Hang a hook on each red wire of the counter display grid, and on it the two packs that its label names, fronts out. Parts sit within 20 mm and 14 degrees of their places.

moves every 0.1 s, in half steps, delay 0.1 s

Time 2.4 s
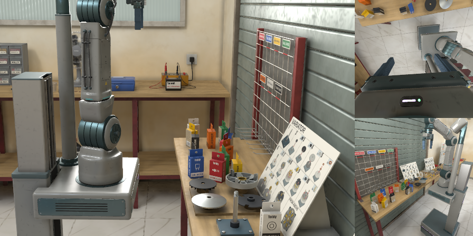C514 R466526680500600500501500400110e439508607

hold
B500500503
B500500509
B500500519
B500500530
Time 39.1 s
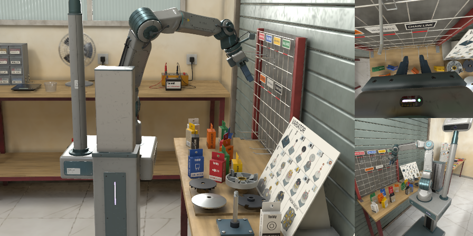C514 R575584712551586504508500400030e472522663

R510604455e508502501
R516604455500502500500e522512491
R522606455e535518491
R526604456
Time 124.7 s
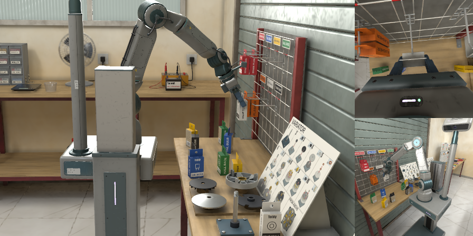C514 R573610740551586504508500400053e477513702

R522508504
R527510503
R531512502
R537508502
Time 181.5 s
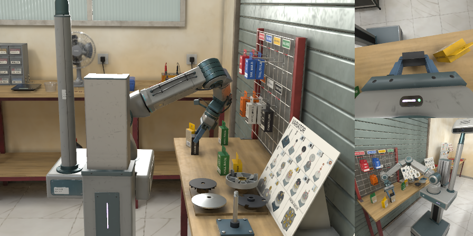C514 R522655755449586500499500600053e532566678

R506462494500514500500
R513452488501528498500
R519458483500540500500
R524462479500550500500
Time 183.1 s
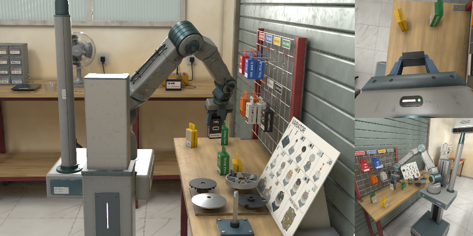C514 R544629736493587550599500515053e503528648

R535474468501558498500
R535472468501558498500
R535474466500560500500
R535474466500560500500
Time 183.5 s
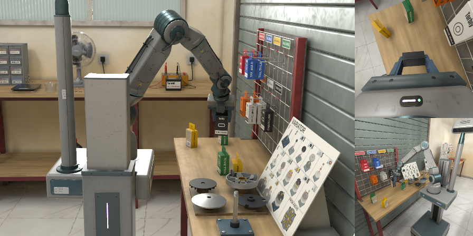C514 R552623729515586548596499471053e491519653

R533474465500558500500
R534472463500558500500
R534472463500560500500
R532472463498560499500
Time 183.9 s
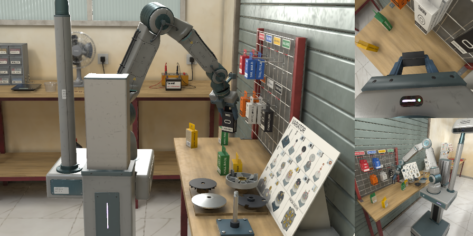C514 R559618722534586537575499434053e479514662

R532474463498558499500
R533474461500560500500
R533474461500560500500
R532476464500554500500
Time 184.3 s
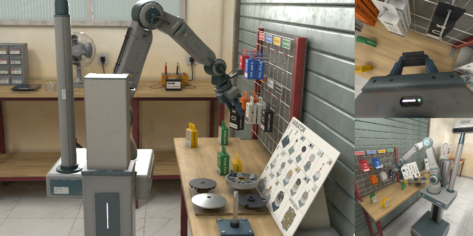C514 R566612714547586519540499408053e473512670

R532480469500548500500
R531490477500536500500
R528496487501522498500
R517498493
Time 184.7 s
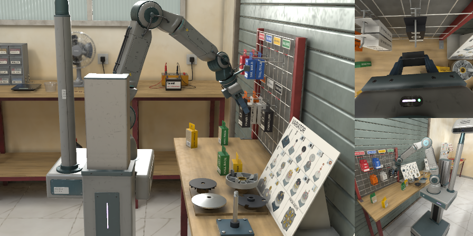C514 R572609708551586505511499401053e474513674

R507498498500504500500
hold
hold
hold
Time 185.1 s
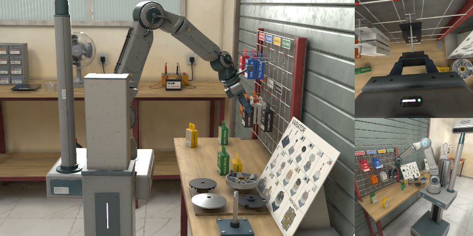C514 R574609708551586503508499400053e475514675

R504504499
R510510501
R518510502
R525508502
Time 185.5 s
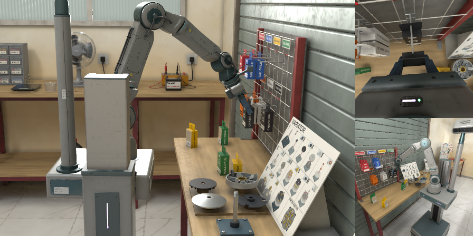C514 R576610708551586503508499400053e477514676

R527510501
R529512502e528512504
R531510502501502498500e529512502
R531508502
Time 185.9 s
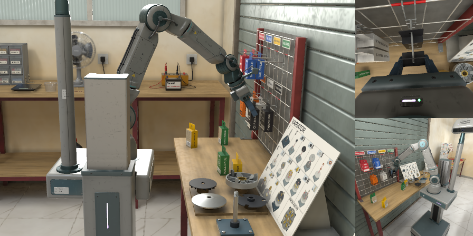C514 R581612708551586503507499400053e483517677

R521504501
hold
hold
hold
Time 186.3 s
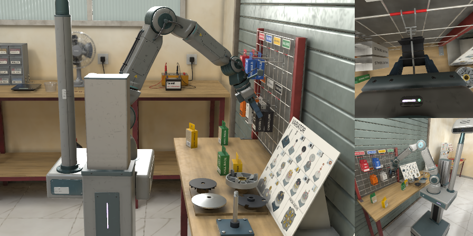C514 R585613708552586503507499400053e485518677

hold
R500500500500500500533
hold
hold
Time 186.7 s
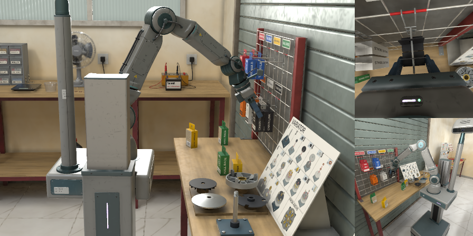C514 R585613708552586503507499400086e485518677

hold
hold
hold
R485498499
R469496498
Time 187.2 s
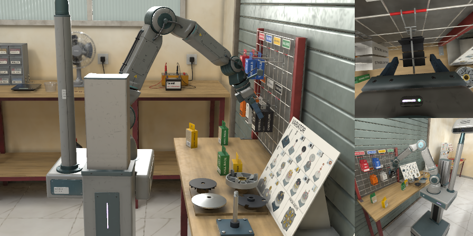C514 R585613708552586503507499400086e484517677

R448492497
R436494495497498501500
R442498501494492504500
R456502510490484509500
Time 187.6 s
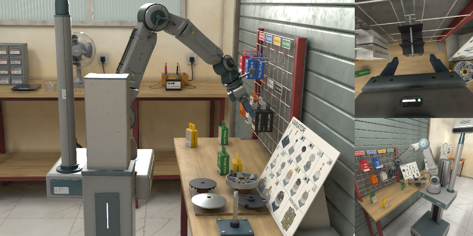C514 R574612708551586503508498400086e476514675

R464506523488470517500
R463510532490458522500
R462514542498448523500
R462516548507444522500
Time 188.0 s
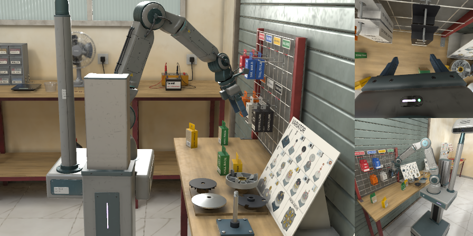C514 R566613713539592507532494406086e477514673

R465514551514442520500
R465512551519442519500
R465512551523442514500
R465510551523442508500
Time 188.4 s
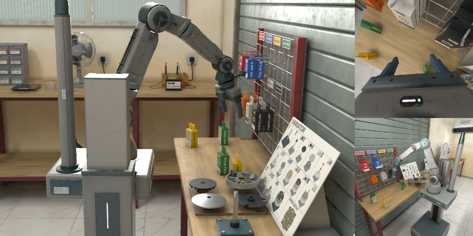C514 R558616724518594529568510427086e484516667

R466510549522442504500e546520461
R466510549524442498500
R468510548524442492500
R466510548522442486500
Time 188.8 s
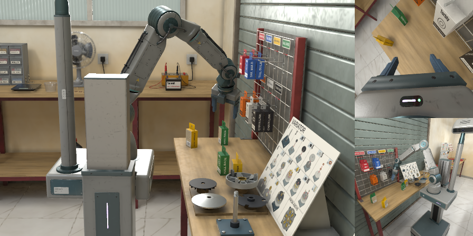C514 R551619734500587548591520464086e493520660

R469510546520442484500
R470510544520444479500
R472510543519444477500
R470512543516444474500
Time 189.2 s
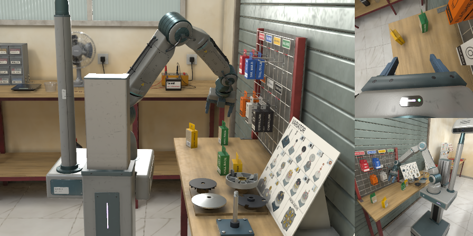C514 R544621744489580558599509507086e502527655

R471512541511444474500
R471512541507444473500
R469514540503444473500
R469516540500444477500
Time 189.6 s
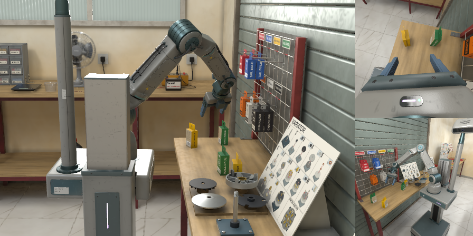C514 R538623753480579558588489547086e509532657

R470516538497442480500
R470516538494442481500
R470514538491442482500
R470514538491440484482
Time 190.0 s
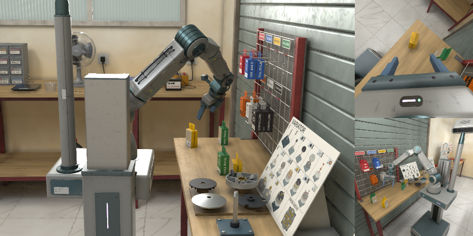C514 R532627761470584544558480579086e514537667

R470516538490440486500
R472516539490440486500
R472516537489440490500
R472514537489440494500
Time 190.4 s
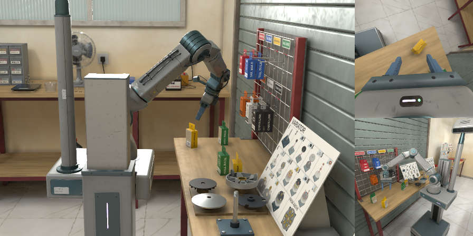C514 R525630769464590523516482597068e518544682

R473514535485440499500
R472514532482442504500
R474516531480448508500
R479518524481454510500
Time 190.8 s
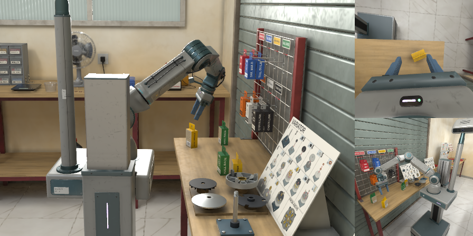C514 R520633776459591495473493596068e519556701

R484518516485466512500
R490518509488480509500
R497512503494490504500
R497504501
